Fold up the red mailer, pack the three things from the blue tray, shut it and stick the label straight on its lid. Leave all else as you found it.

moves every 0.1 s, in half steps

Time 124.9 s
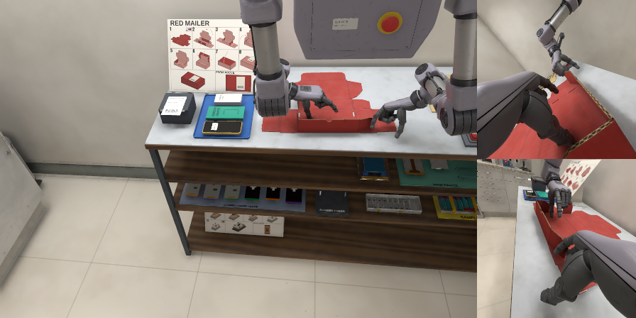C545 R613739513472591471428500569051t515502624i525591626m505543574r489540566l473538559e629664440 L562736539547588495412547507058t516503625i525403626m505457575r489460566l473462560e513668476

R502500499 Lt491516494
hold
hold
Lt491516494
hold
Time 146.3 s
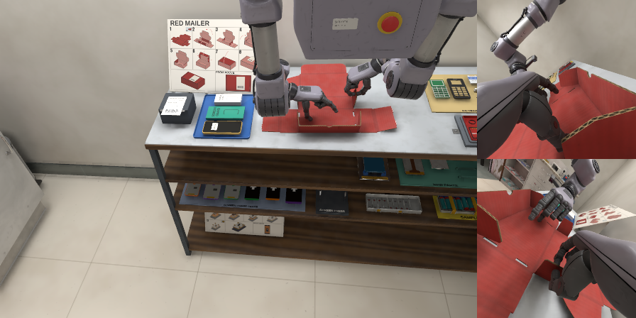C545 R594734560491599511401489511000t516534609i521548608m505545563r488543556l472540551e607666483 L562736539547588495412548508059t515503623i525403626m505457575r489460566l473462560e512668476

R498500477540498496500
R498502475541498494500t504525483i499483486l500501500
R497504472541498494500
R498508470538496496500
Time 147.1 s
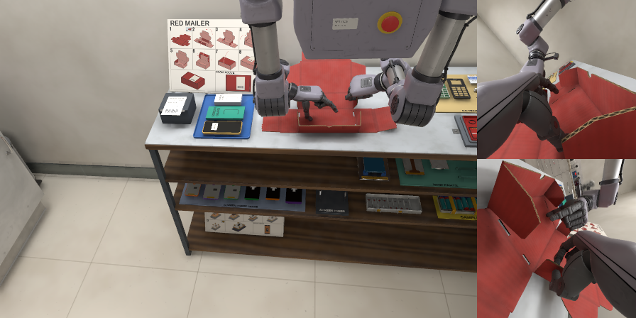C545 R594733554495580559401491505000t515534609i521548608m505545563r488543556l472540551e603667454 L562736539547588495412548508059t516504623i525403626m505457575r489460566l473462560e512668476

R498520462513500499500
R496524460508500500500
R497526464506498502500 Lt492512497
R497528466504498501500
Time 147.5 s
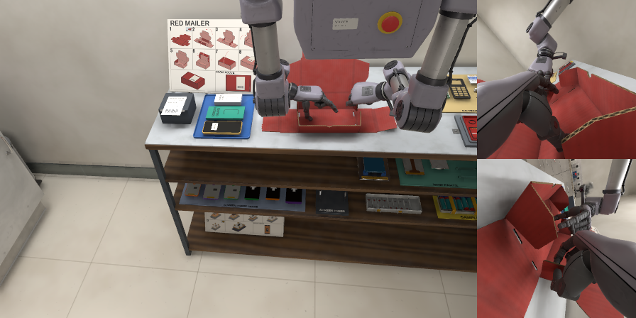C545 R593735548495576565401489506000t514536607i521549610m505545563r488543556l472540551e603666447 L562736539547588495412548508059t516504623i525403626m505457575r489460566l473462560e512668476

R496530468502498501500t506523486i499481483
R495528474499498502500
R496520482t507522487i499480481 Lt492512497
hold
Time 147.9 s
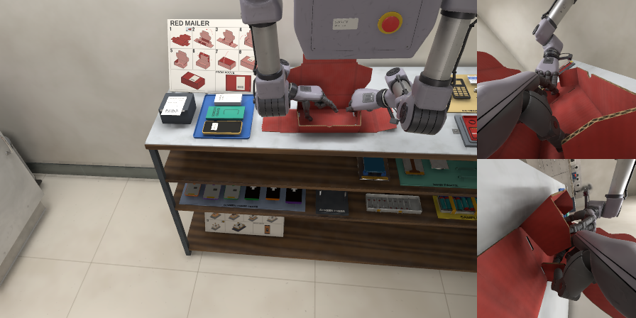C545 R593738544494575566401488506000t513537606i521549610m505545563r488543556l472540551e605665444 L562736539547588495412548508059t515504623i525403626m505457575r489460566l473462560e512669476

hold
hold
hold
Rt507521489i499480480
hold
hold
hold
hold
hold
Ri499479479
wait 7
Rt508521490i499479478
Lt491511497
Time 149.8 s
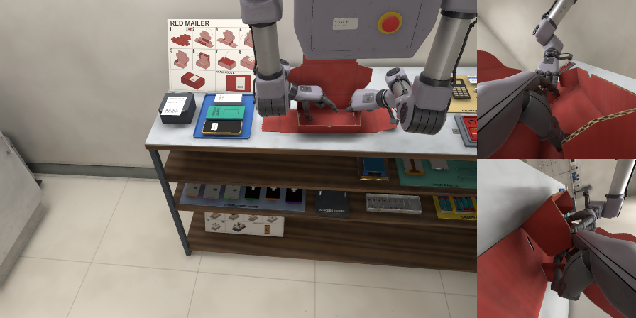C545 R593738544494575566401488505000t514536607i521549610m505545563r488543556l472540551e605665444 L562736539547588495412548508059t515504623i525403626m505457575r489460566l473462560e512668476

hold
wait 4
Ri499479477 Lt492512497
hold
L503516495
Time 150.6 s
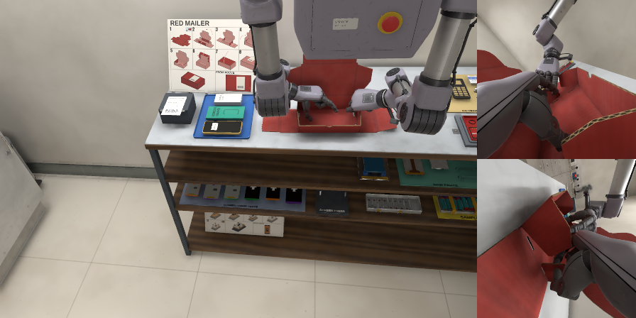C545 R593738544494575566401488505000t514536607i521549610m505545563r488543556l472540551e605665444 L562736539547588495412548507059t515504623i525403626m505457575r489460566l473462560e512668476

L501478496503504490500
L494436498502506492500
L485406500502506494500t501500501
L473406501501506498500t506492504
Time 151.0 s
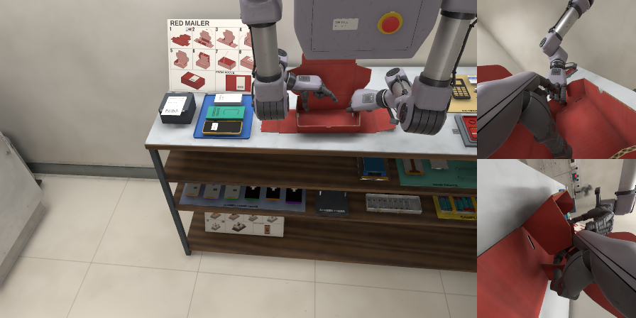C545 R593738544494575565401488505000t514536607i521549609m505545563r488543556l472540551e605665444 L560722539549587494414549511069t509513621i525403626m505457575r489460566l473462560e511669473

L443430495t507491504
R499506498 L413460491
L397484481502510499500t502497501
L403502476509518498500
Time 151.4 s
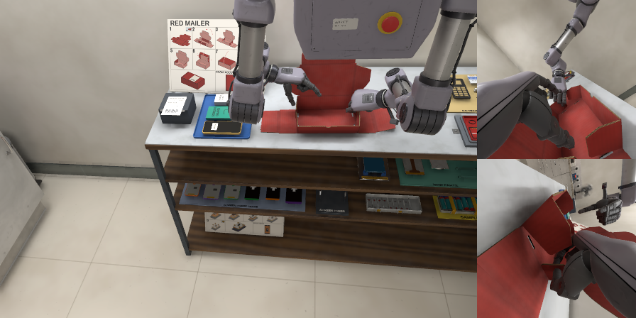C545 R593738544494576565401488505000t514536607i521549609m505545563r488543556l472540551e605665444 L543715537549587493414549516061t515506624i525403626m505457575r489460566l473462560e494667470

L409516470515526500500
Rt508521490i499479476 L414522467516530500500
L448516478510520501500
L480508490
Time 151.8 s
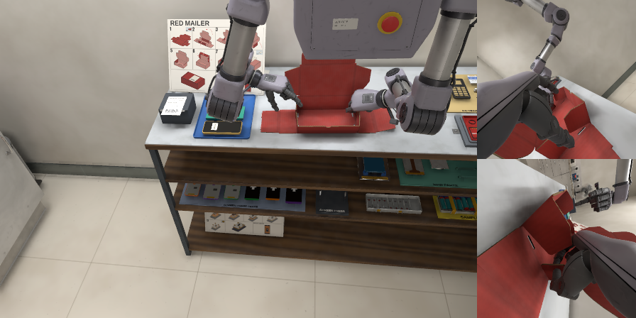C545 R593739544494576565401488505000t515536608i521548609m505545563r488543556l472540551e605665444 L528718532548588494418547534061t515505625i525403626m505457575r489460566l473462560e479663470

hold
hold
hold
Lt517490502i501492498m500500505r500500501
L500500500500502500500t546464495i503476490m500489531r500501515l500501506
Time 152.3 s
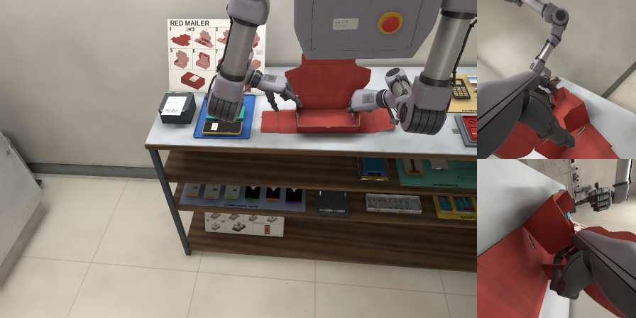C545 R593739544494576565401488505000t515536608i521548609m505545563r488543556l472540551e605665444 L528718532547588493418547534060t519503625i525401625m505457576r489460566l473462560e479663470

Lt557436478i504465481m500446550r499475547l499492528
L500502500t537419459i504468479m500402527r494423547l492456543
Lt497425455i502481485m500404493r492402517l484420520
Lr492421482
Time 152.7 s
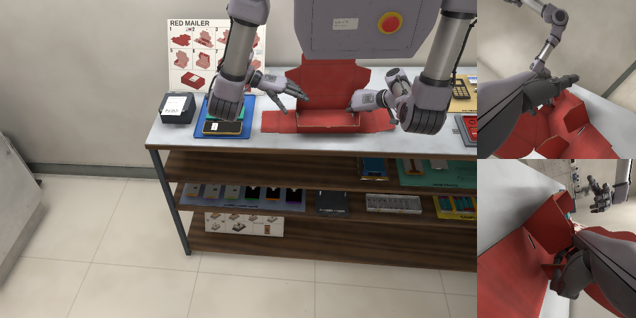C545 R593739544494576565401488505000t515536608i521548609m505545563r488543556l472540551e605665444 L529718532547588493419547535039t577418587i530362604m505366618r484391620l465420605e479664471

Lt480479488i501496495l492463485
Lt490493497i501496495m500495495l498490492
Ll499494494
Ll499495495
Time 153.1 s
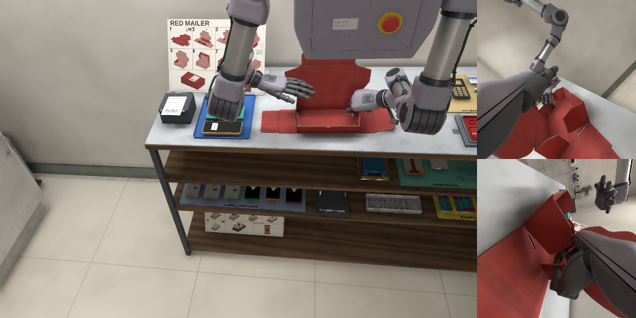C545 R593739544494576565401488505000t515536608i521548609m505545563r488543556l472540551e605665444 L529718532547588493419547535030t557397575i530358598m505346602r480356598l456381589e479664471

Ri499478475 Lt501500500
Lt501500500
hold
Lt498499500
R507506496 B500502502
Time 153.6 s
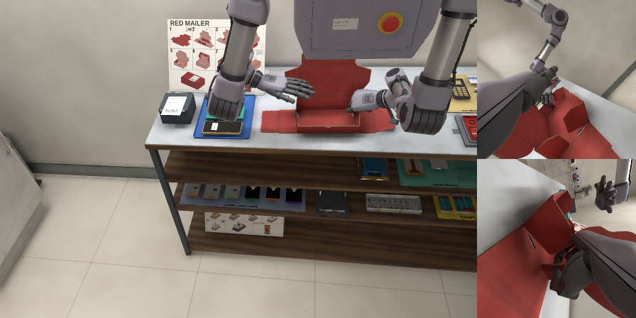C545 R593739544494576565401488505000t515536608i521548609m505545563r488543556l472540551e605665444 L529718532547588493419547535030t556396574i530357597m505346602r480356598l456378585e479664471

R516506494500502500500 B500505505
R520504493 B500507507
R518504494500502500500 Lt501501500 B500507507
R514504495
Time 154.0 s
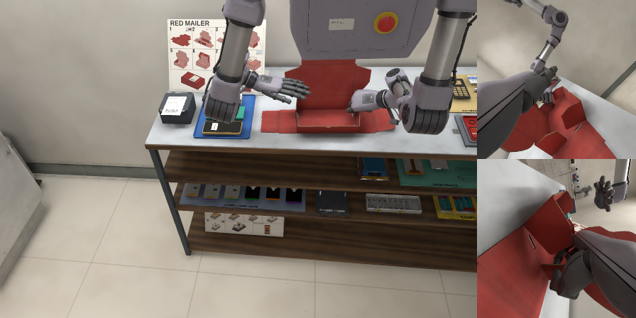C545 R593739544494575565401488504000t515536608i521548609m505545563r488543556l472540551e606665444 L525718531548588494418547533030t556396574i530357597m505346602r480356598l456378585e477664470

Lt500501500
Lt500499500
hold
hold
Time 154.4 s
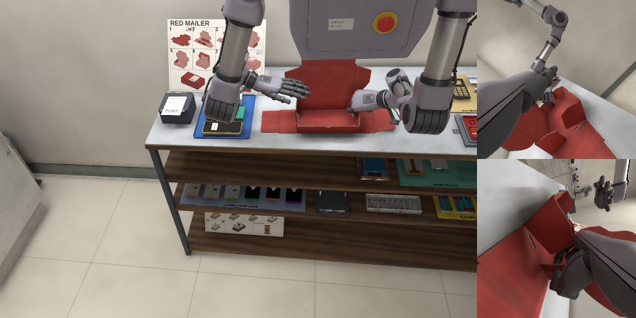C545 R593739544494575565401488504000t515536608i521548609m505545563r488543556l472540551e607665444 L525718531548588494418547533030t556396574i530357597m505346602r480356598l456378585e476664470

R500500500500500500500
hold
hold
hold
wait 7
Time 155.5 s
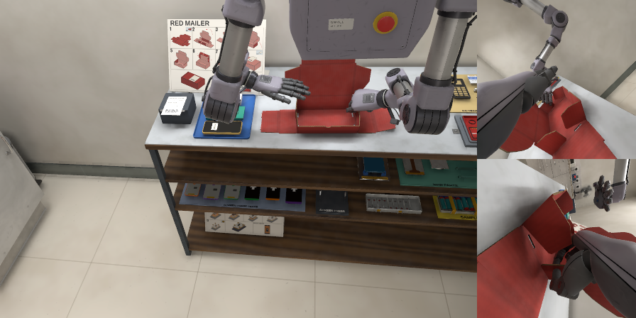C545 R593738544493575566401487505000t515536608i521548609m505545563r488543556l472540551e607665444 L525718531548588494418547533029t556396574i530357597m505346602r480356598l456378585e476664470

L503540495
L506582491500502500500
L511602489500504500500
L510596492
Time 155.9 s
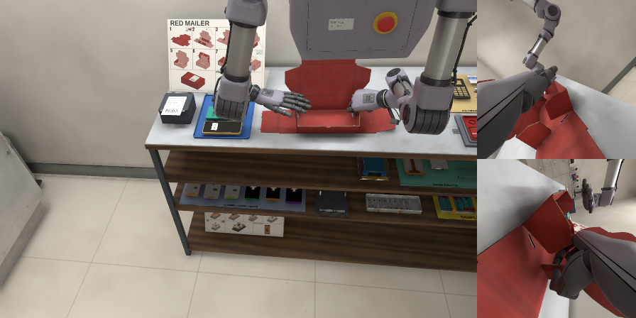C545 R593738544494575566401488505000t515536608i521548609m505545563r488543556l472540551e607665444 L526734530548587493419547534029t556396574i530357597m505346602r480356598l456378585e483666473

L508582500
L505560512499502502500
L503538521
L503520528
